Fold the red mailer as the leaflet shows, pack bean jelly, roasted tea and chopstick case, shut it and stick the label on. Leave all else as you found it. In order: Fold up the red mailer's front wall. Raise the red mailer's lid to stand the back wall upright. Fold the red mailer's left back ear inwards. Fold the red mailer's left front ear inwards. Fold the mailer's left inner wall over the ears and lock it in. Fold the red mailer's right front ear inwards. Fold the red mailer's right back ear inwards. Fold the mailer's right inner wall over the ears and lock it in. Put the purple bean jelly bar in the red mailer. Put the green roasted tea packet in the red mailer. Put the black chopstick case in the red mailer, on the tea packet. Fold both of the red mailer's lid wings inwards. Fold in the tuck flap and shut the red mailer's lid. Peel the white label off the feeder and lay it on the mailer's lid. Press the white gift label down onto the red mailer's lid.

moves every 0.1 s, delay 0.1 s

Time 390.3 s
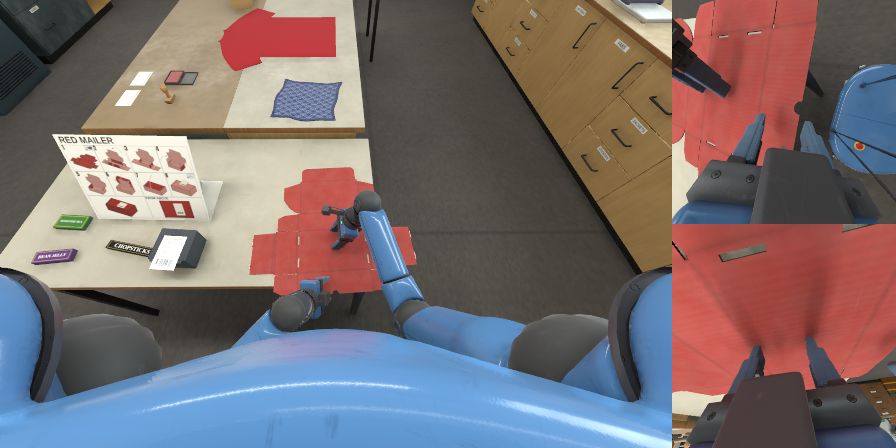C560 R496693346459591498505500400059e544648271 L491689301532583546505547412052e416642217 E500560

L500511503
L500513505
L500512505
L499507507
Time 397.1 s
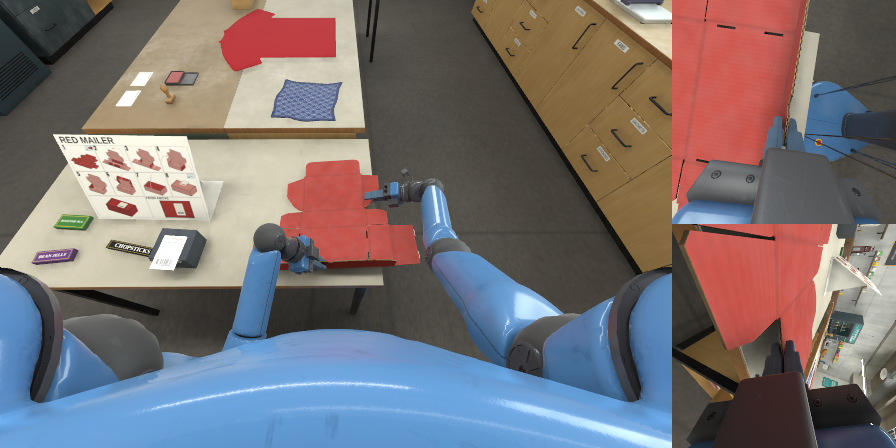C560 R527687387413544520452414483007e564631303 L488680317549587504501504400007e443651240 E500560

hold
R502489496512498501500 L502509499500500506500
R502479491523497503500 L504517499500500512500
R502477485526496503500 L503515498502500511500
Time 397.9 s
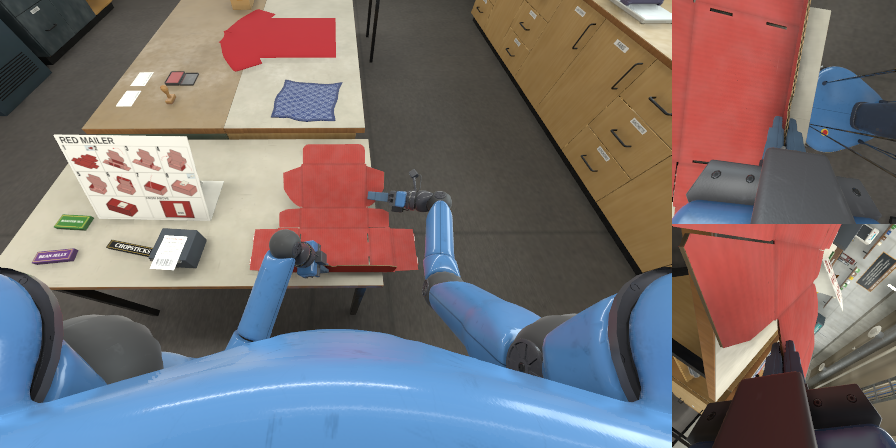C560 R528673380409522534460434436006e562643284 L490686316536593509500510401007e442651239 E500560

R498487476524494504500
R498489476524493504500
R498492476524492503500
R498494475524492502500
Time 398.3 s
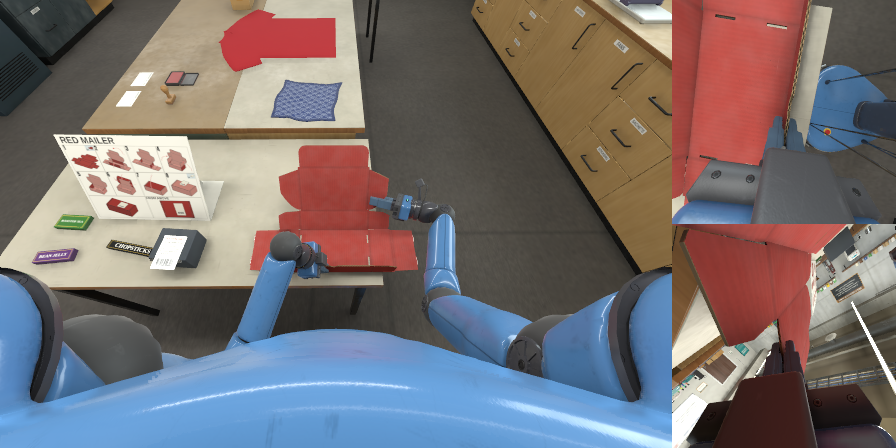C560 R528668370405505532469461413006e561646277 L489686317535593510500511401007e441651239 E500560

R498495474524493502500
R498495474524493502500
R498497475522492501500 L502507500500500501517
R498499481516493500500 L502506500502500501500
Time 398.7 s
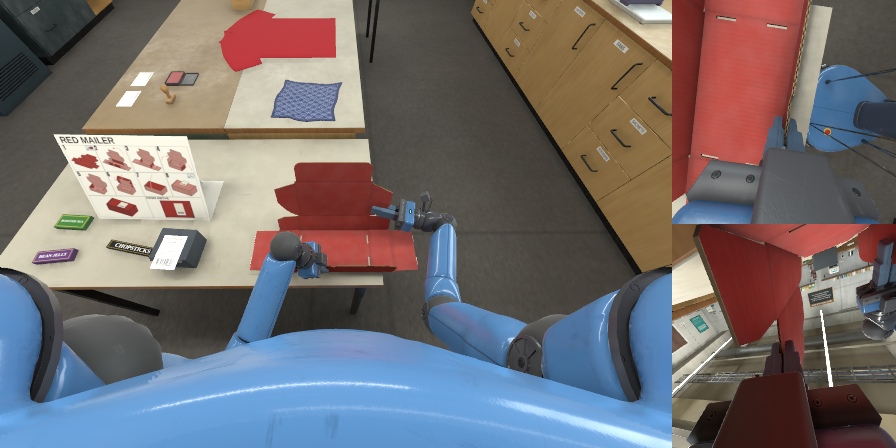C560 R528665359403493522478495402006e561647274 L489686316534593510501511401007e441651239 E500560

R498500488511495499500 L502505500503501500500
R498501491508496498500 L502504499504501500500
R499501492507496498500 L500499498505500500500
R500501492508496497500 L492479494505500500500
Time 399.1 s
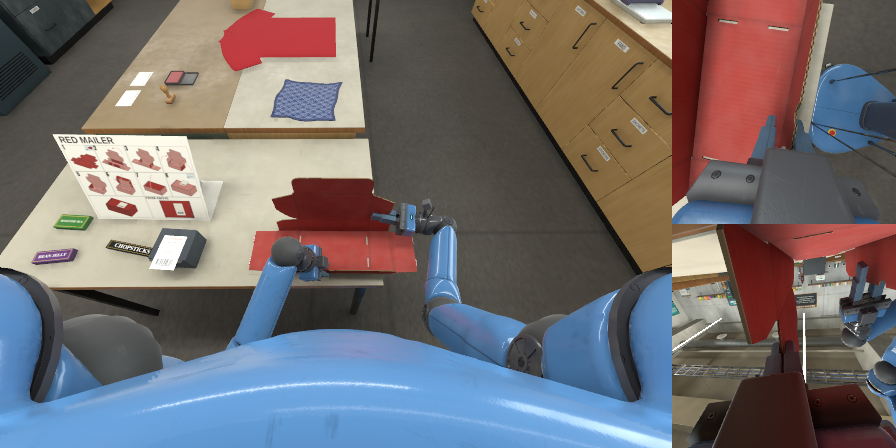C560 R528665354402491515485509402006e561647273 L490686315534593516500517401024e439651234 E500560

R500502491508497497500 L484463490506500500486
R500502492508498497500 L475465492
R500502492507497497500 L466475498501500500500
R500503493507497497500 L459484505
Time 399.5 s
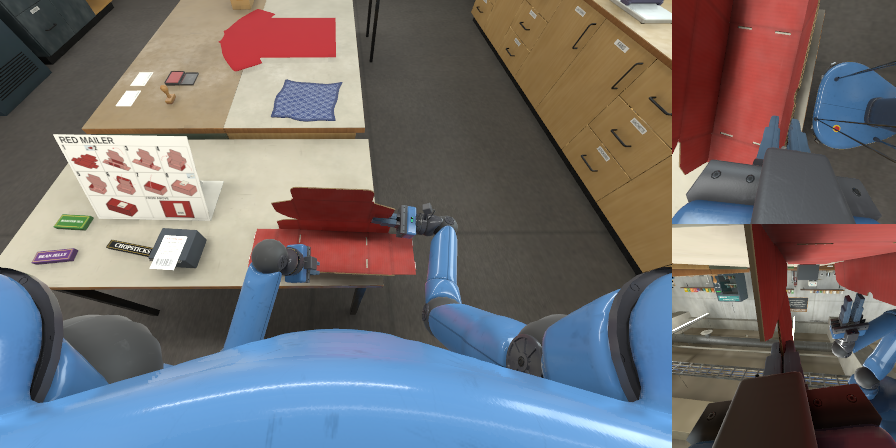C560 R528665351401492509489520403006e561647273 L479672313534591521500523403010e440650230 E500560

R500503494507498497500 L454491509499500500500
R501503494507498497500 L451494510
R501503493507497496500 L450494509500499500500
R501504493507497496500 L450494509504497501500
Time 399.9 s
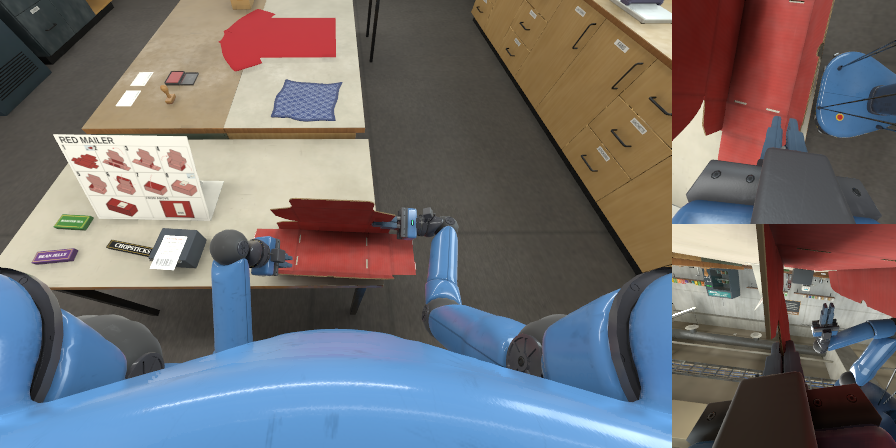C560 R528666348400495505494531405006e561648272 L458668316535591521501523403010e446651233 E500560

R501504493508498497500 L454495512506496502490
R501506490510497495500 L468497526503495501500
R501509488513496493500 L485500542500496499500
R502510488515496493500 L495502548497497497500
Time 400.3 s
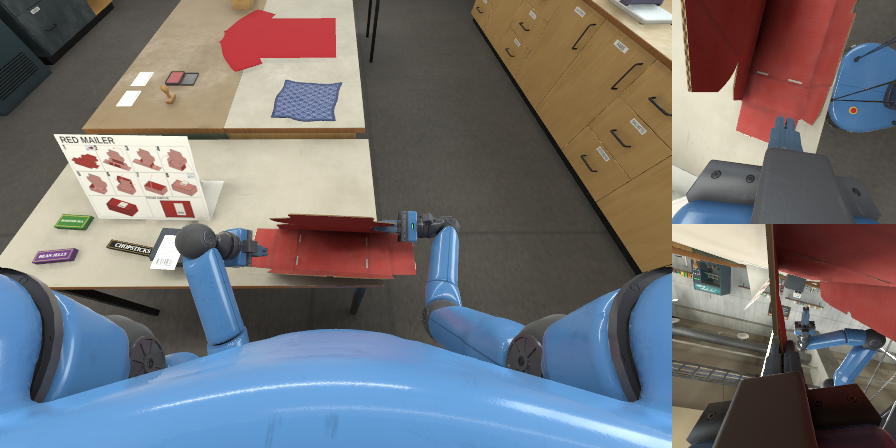C560 R528667344400500500500546411007e561648271 L444667328534590528507527404000e445652245 E500560

R502512488515497493500 L503503545496498496500
R501512488515497493500 L519504538494500497500
R501511489513496494500 L535506531492501498500
R501507493508498496500 L544508524491503499500
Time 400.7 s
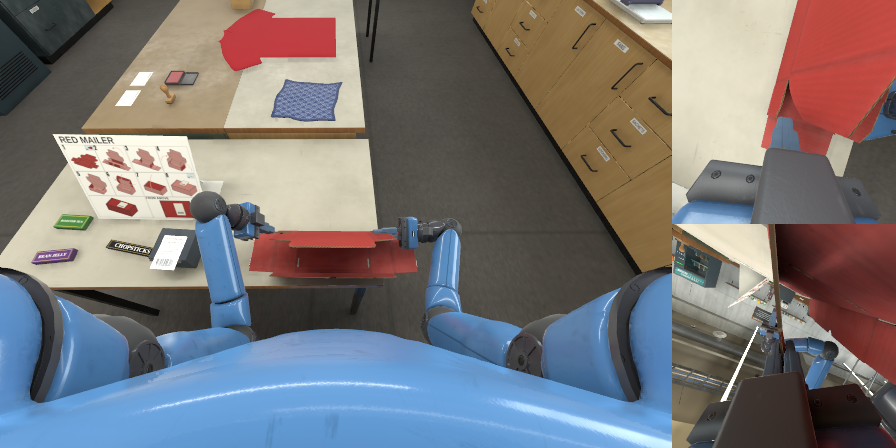C560 R528671338400509495509564424006e560649267 L452669345538590519508518402000e442650262 E500560

L547510519491504500500
R501501501500500498500 L549513514490504502500
L548517507489504503500
L536518501
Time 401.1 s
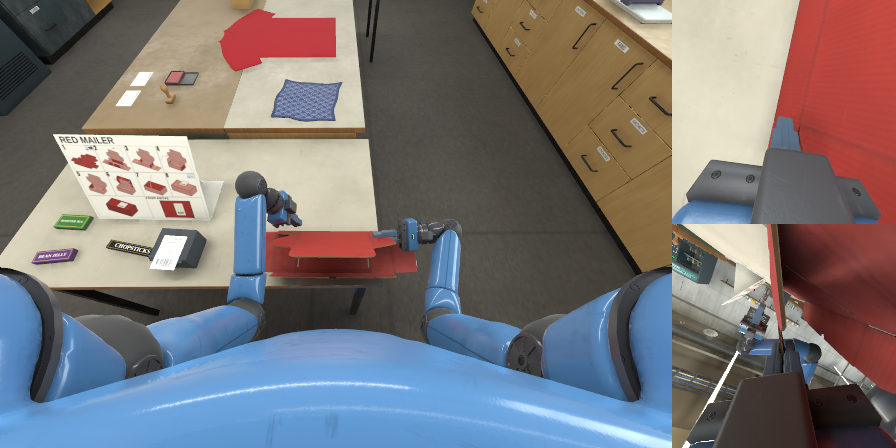C560 R528672337401510495511566426006e560649267 L473675351536593502502502400000e447647274 E500560

L522517498498501500500
L510512497
hold
L500501499
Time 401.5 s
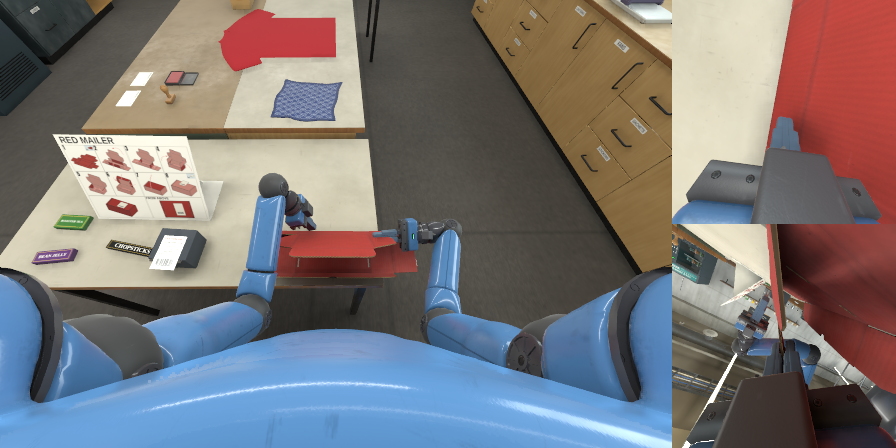C560 R528672337401510495511566426006e560649267 L479680350536593500501500400000e448647274 E500560

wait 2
R500501500
hold
R500503498502500498500 L498504496
R500505496505499497500 L497508491
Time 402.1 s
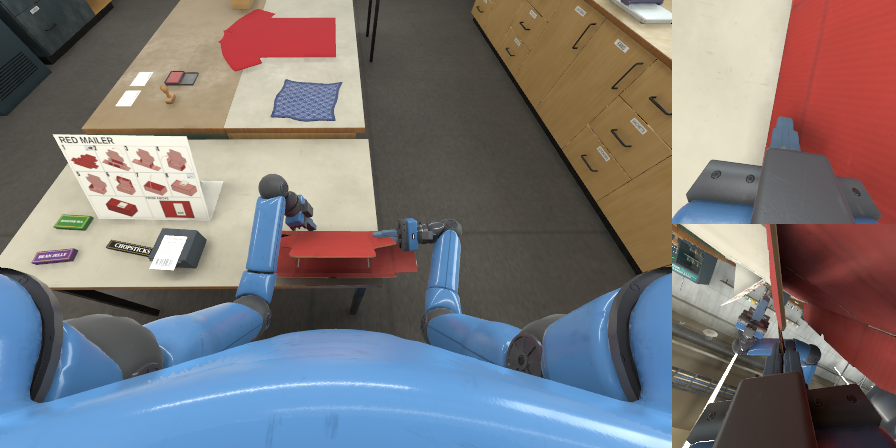C560 R528672337401510495511566426006e560649266 L479680350536593500501500400000e448648273 E500560

R500508494509499495500 L497509490
R500510492512499494500 L498509490
R501509493512499495500 L498511491
R501509494510499496500 L499514492
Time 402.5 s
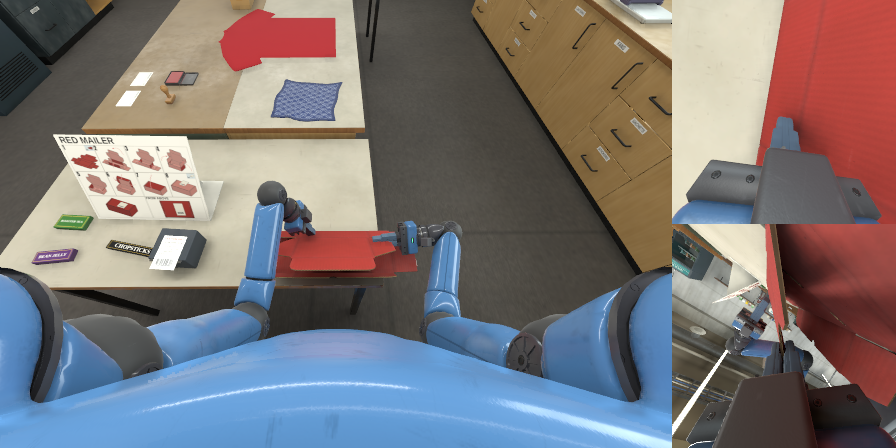C560 R528676334402517494517576437006e558650263 L478684346537593501501501400000e447649268 E500560

R501509495509498495500 L499516492
R501510495508498495519 L499518492
R500509496505498496500 L499518492
R500507497502499497500 L499518493
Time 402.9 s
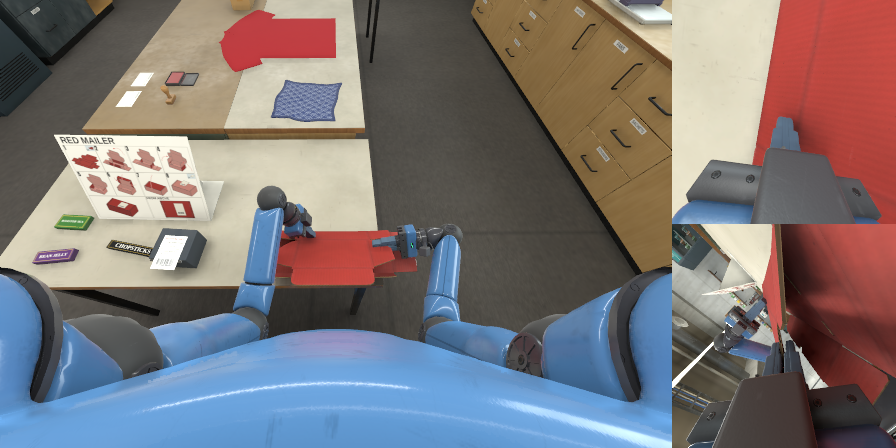C560 R528678333402522495521584450007e558650262 L478685346537593503501503400000e447649267 E500560

R500506497501499497500
R503505498501499497500 L499518494
R518497501501506497500
R534491503501514498500 L499519494
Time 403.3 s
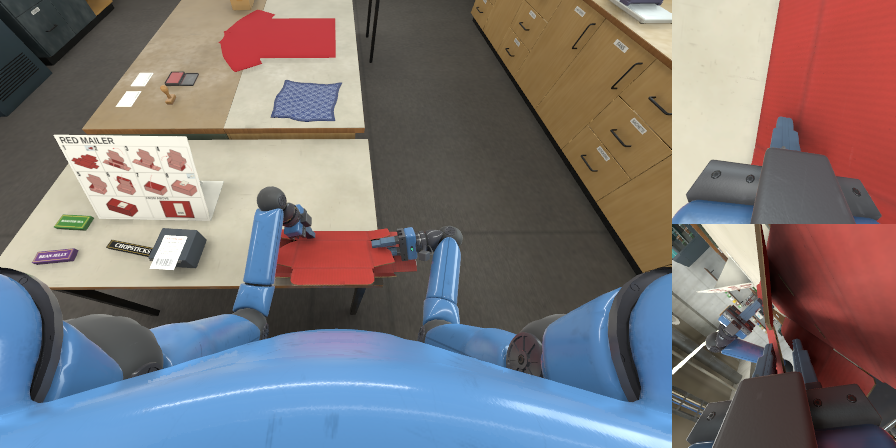C560 R529680331403525496523585453025e557651260 L477685346537593503501502400000e447649267 E500560

R540488504501516499500 L499520494
R538489504501515499500 L499520494
R523493504500509500500 L499521494
hold
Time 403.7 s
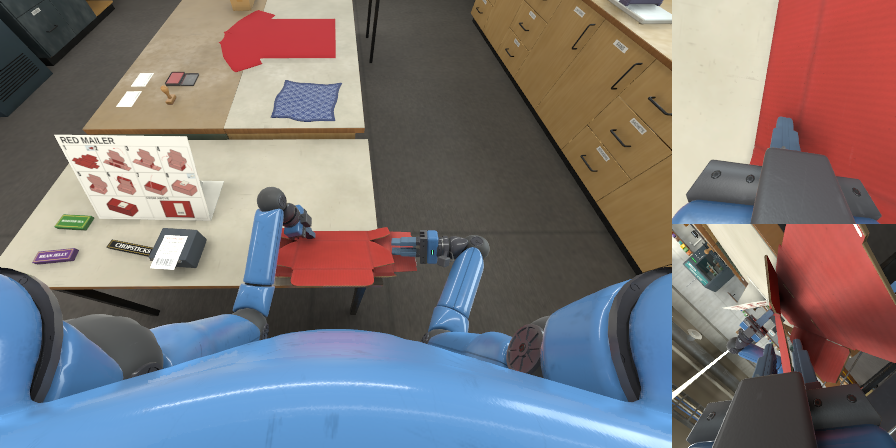C560 R546675332405526519514586450025e557651256 L477686346537593503501503400000e446649268 E500560

R499500503 L499521495
R499500502500500500500
R499500502
hold
